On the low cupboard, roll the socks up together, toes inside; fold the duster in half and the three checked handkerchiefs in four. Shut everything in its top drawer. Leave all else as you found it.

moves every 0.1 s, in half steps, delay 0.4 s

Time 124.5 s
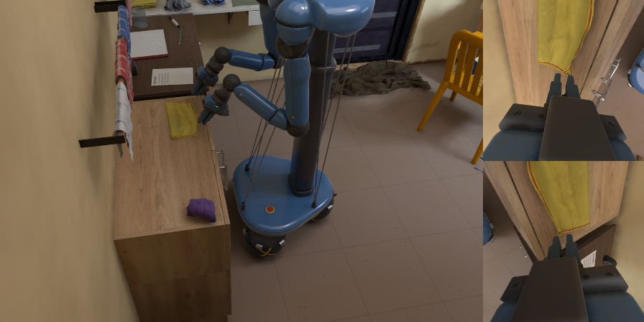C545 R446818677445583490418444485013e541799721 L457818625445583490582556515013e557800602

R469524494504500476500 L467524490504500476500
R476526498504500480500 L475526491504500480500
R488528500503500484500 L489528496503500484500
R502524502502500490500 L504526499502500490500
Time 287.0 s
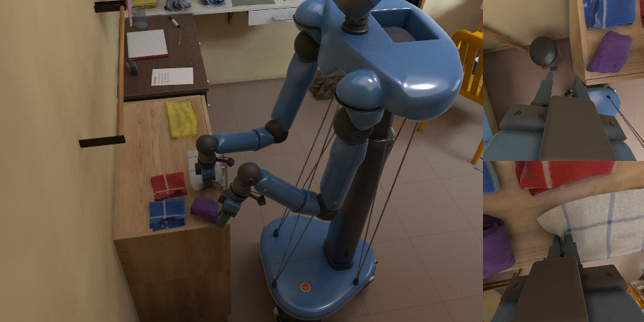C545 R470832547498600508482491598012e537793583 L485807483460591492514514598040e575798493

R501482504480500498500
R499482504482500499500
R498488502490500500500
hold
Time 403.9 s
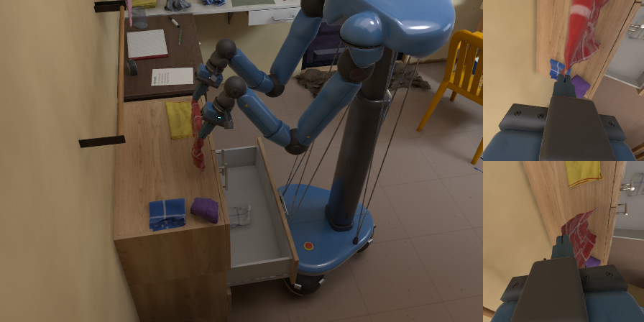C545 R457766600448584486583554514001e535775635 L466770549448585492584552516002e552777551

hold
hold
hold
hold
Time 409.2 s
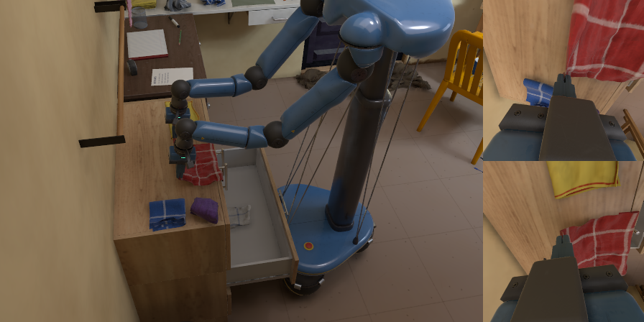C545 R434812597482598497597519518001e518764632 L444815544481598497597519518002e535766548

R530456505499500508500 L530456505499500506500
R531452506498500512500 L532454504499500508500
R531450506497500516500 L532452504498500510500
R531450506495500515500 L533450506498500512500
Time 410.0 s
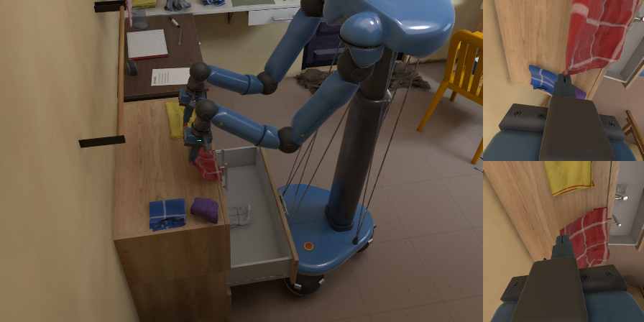C545 R447792599469595494593531517001e529772634 L457795546472596495594529517002e545774549

R532454504495500515500 L531454506499500516500
R530454505495500515500 L530454505499500518500
R530452505495500517500 L530452505499500518500
R530450503495500517500 L529452507499500516500
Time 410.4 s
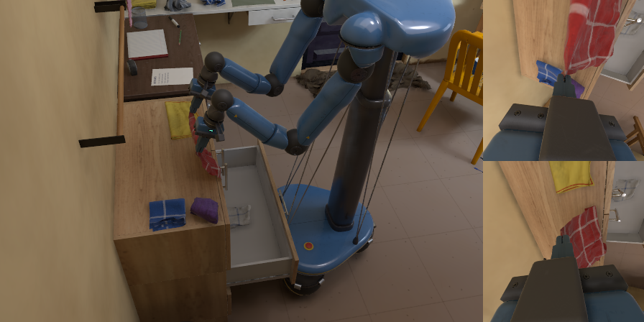C545 R454781600458590491589543515001e535776636 L464784547460591493590541517002e552777550

R530454503495500515500 L529454507499500516500
R530462505495500515500 L530462505497500516500
R530470505494500513500 L530470505497500516500
R530482505496502509500 L531484506500500512500
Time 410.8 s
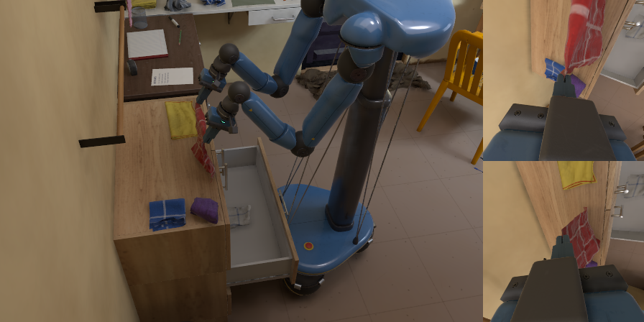C545 R461770601447584487583554513001e540778637 L471773549448585493584552516002e558780551

R531494506497502508500 L531494506
R532500504 L531500506499500504500
R531502506500500502500 L531502506
R531506506500500502500 L531506506
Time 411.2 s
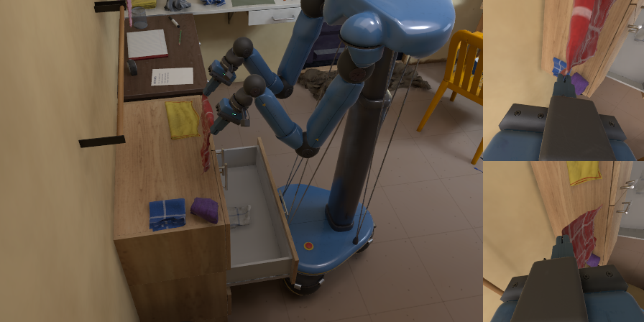C545 R467762602439577484577563511001e545780639 L477765550439579491577561516002e564781552

R530508505 L530508505500500498500
R520504504 L520504504
R506500501
hold
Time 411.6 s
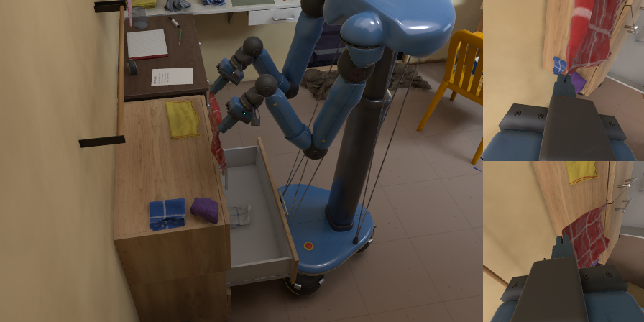C545 R475761604435574483573567509001e551782641 L485764551435575491574566515002e571783552

hold
hold
L500500500
hold
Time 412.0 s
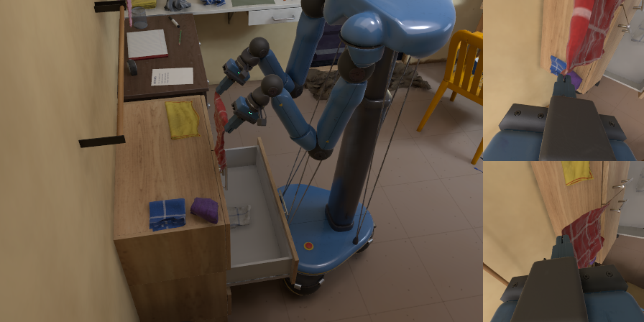C545 R479762604434573483573568509001e555783643 L489765552435576491574565515002e575784552

hold
hold
R500500500
hold
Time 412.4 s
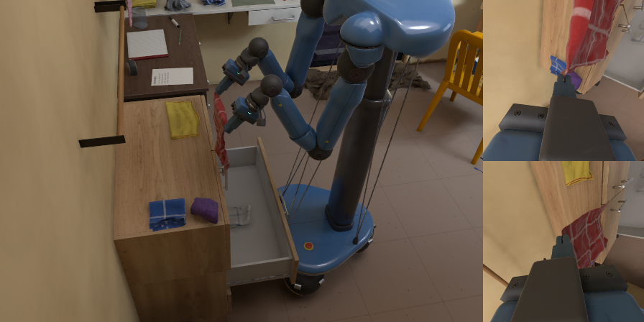C545 R479762604434573483573568509001e555783643 L489765552436576491575565516002e575784552

hold
hold
hold
hold
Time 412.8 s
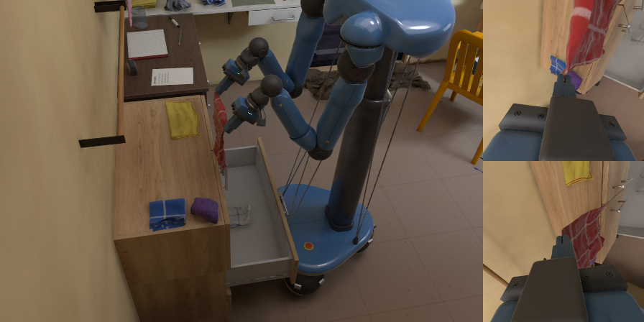C545 R479762604434573483573568509001e555783643 L489765552436576491575565516002e575784552

hold
hold
hold
hold
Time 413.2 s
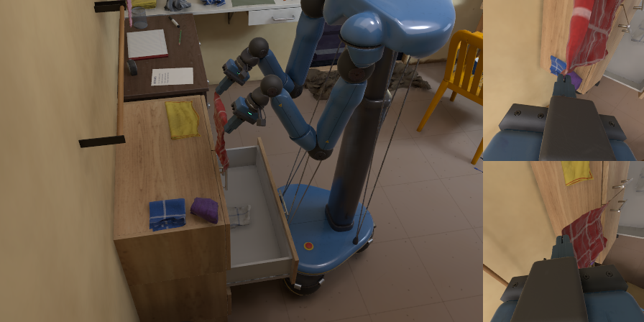C545 R479762604434573483573568509001e555783643 L489765552436576491575565516002e575784552

hold
hold
hold
hold
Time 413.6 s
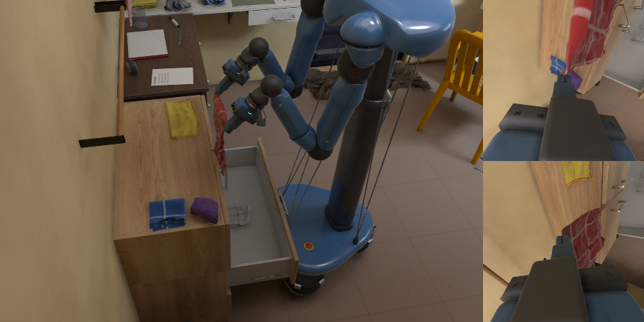C545 R479762604434573483573568509001e555783643 L489765552436576491575565516002e575784552

hold
hold
hold
hold
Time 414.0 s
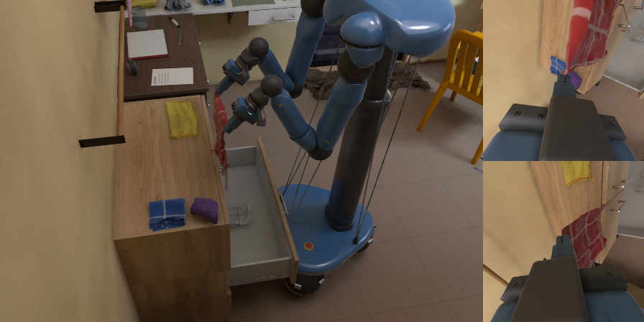C545 R479762604434573483573568509001e555783643 L489765552436576491575565516002e575784552

hold
hold
hold
hold
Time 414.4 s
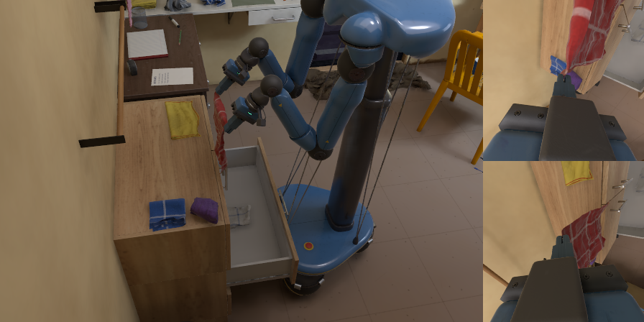C545 R479762604434573483573568509001e555783643 L489765552436576491575565516002e575784552

hold
R502502500 L502500500
R511510504502500498500 L512510502499498494500
R521516506503498494500 L522518504498498489500
R525520507504498491500 L524522504498500487500
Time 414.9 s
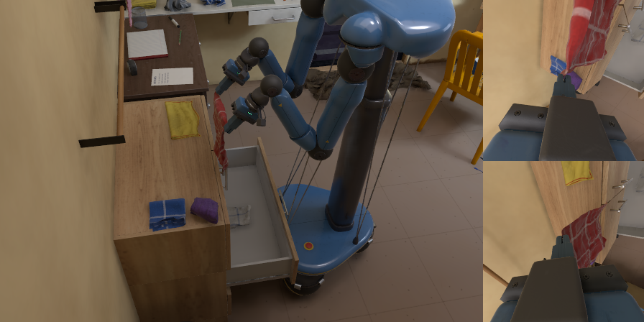C545 R479762604434573483573568509001e555783643 L489765552436576491575565516002e575784552

R523522508506500491500 L524522504500500490500
R519524506503500492500 L520522504501500492500
R518524503501500494500 L518522503501500494500
R518524503503500492500 L518524503499500492500
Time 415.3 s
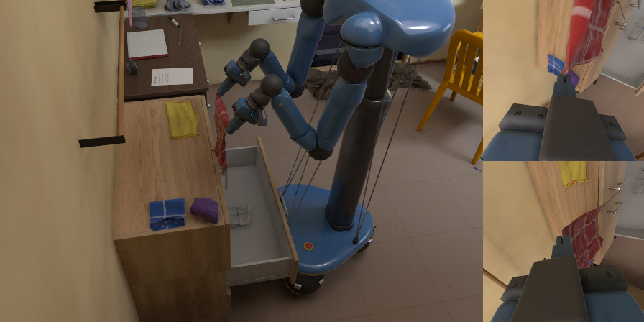C545 R481764605436575483574566510001e557784645 L491767552439578490577562516002e576784552

R518524503504500491500 L518526503500500490500
R515524505504500491500 L516526503500500490500
R511524504505500493500 L512524502501500494500
R508522501503500492500 L506520501501500496500
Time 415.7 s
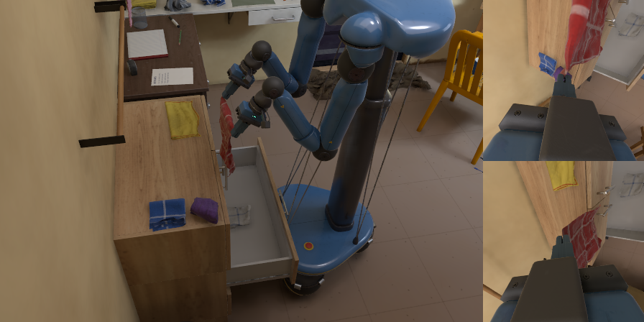C545 R485769606440579485578562512001e561784647 L495772553444582491580557516002e580785551

R500518500503500492500 L500518500501500494500
R488516500503500492500 L488516498501500494500
R476514496503500492500 L476512496501500494500
R467512494503500492500 L467512492501500494500
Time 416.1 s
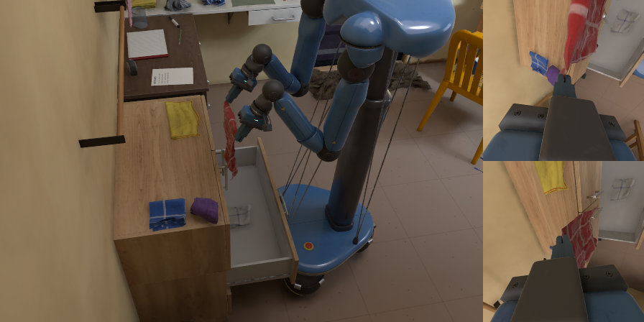C545 R489774607445583487582556513001e563785649 L499777554449586490584552516002e583785551

R463512493503500492500 L461512491501500496500
R463514493503500492500 L461512493501500496500
R464514496503500492500 L465514494501500494500
R466516496502500490500 L467516494501500492500
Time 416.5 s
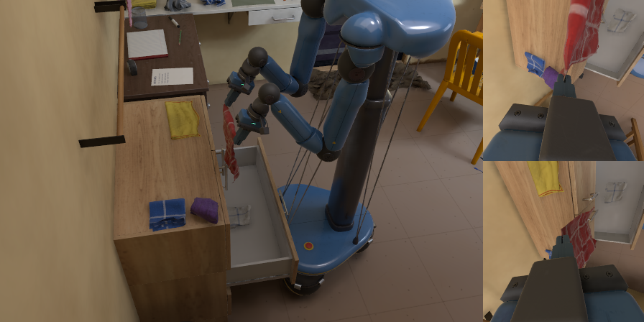C545 R487779607451586490585550515001e560784647 L497782554453588491586548516002e581785551

R469518494502500490500 L467518494501500492500
R469522494504500491500 L467520492501500492500
R467524494504500491500 L467522492501500492500
R467524494501500492500 L467524494501500492500
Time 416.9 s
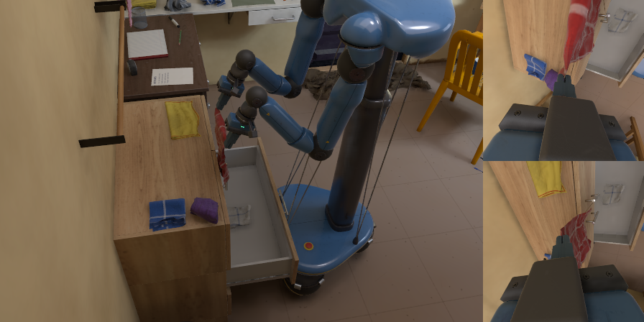C545 R478782605456590492588544516001e553783643 L488785552457590492588544517002e574784551

R467524494501500492500 L467526494501500492500
R466526496501500492500 L467526494501500492500
R466526496501500492500 L467524494499500492500
R467524494501500492500 L467524494499500492500
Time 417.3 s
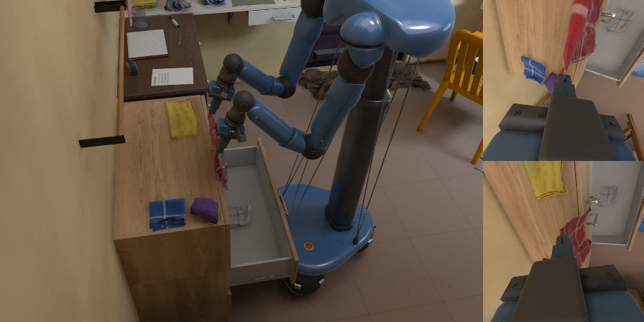C545 R471787604464593494591537517001e547781641 L481790550463593493591538517002e567782551

R467524494501500494500 L467524492501500492500
R465524494501500494500 L465524492501500494500
R465524494501500494500 L465522494501500496500
R465522494501500496500 L465524494501500494500
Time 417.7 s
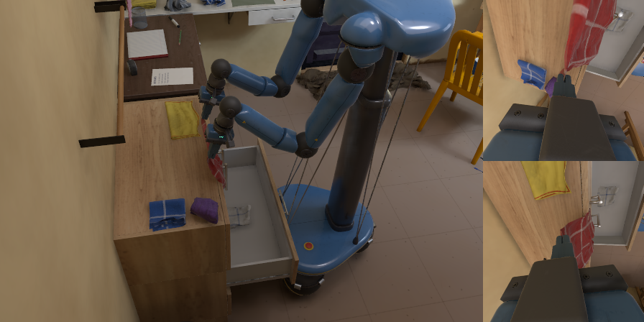C545 R464792603469595494593531518001e541779639 L474795549468595494593532517002e560780551

R465522494501500496500 L465524494501500494500
R465524494501500494500 L465522494501500496500
R467522494501500494500 L467522494501500496500
R467520494501500496500 L469522492501500494500
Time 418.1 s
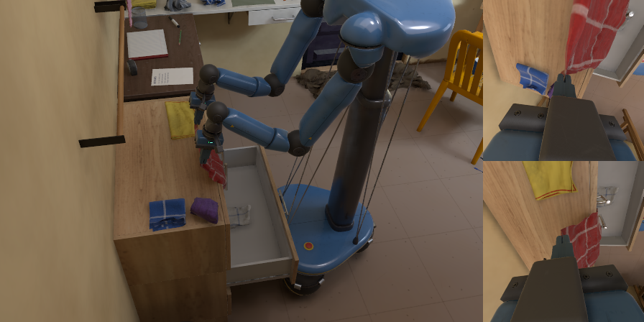C545 R457798601474597495595526518001e535776637 L466800548474596495595527517002e553777550

R469520494501500496500 L469518492501500496500
R470518495 L469516494500500498500
R470516497 L470516495
R470516497 L470516495
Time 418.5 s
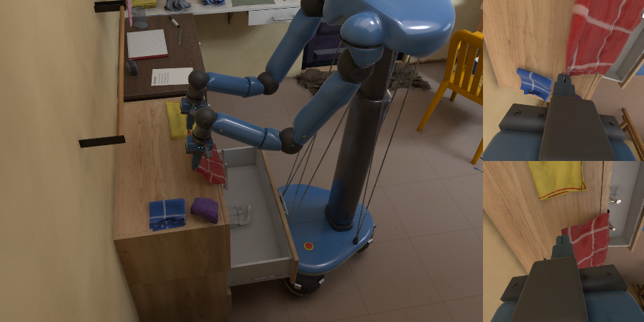C545 R448804599479598496596521518001e528772635 L457807546478598496596522518002e546774549

R470514495 L470516495
R472514495 L472514495
R472514495 L472512495
R474514495 L474514495500500502500
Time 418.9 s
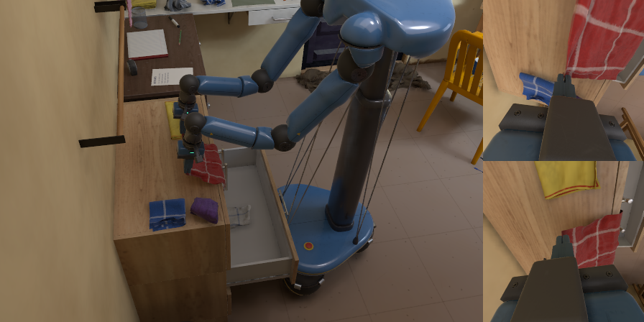C545 R441808598481598497596519518001e523768633 L450811545481598496596519518002e540770549

R474514495500500502500 L474512495
R474512495 L474512495
R476510496 L474510495
R476510496 L479510494
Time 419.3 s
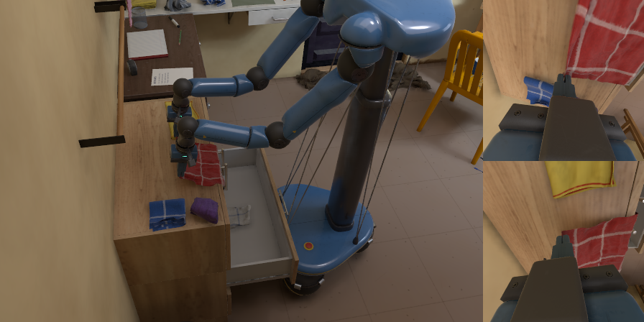C545 R435811597481598497596519518001e518764632 L445814544481598496596520518002e534766548

R480510496 L481508494500500502500
R488504498 L488504498
R496500501500500502500
hold
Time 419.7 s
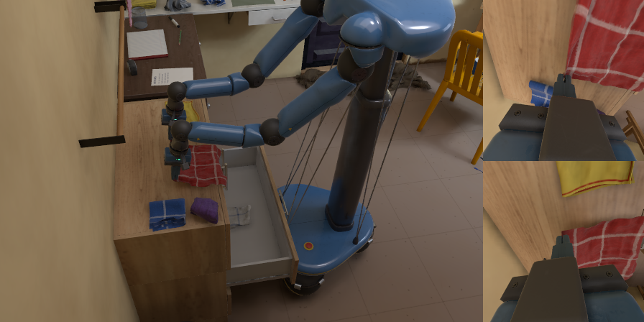C545 R429815596481598496596520518001e513760630 L439817543480598496596520518002e529762548

R502498500
hold
hold
hold
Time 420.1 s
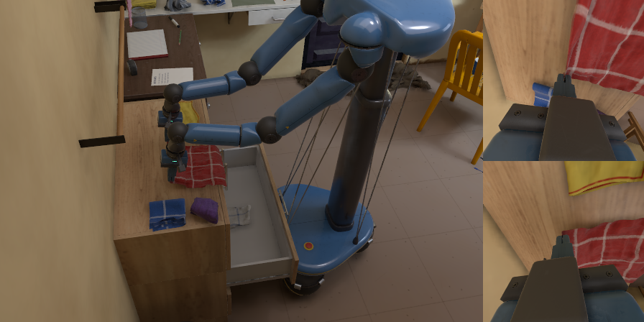C545 R425816595480598496596520518001e511757629 L435819542479598496596521518002e527760547

hold
hold
hold
hold
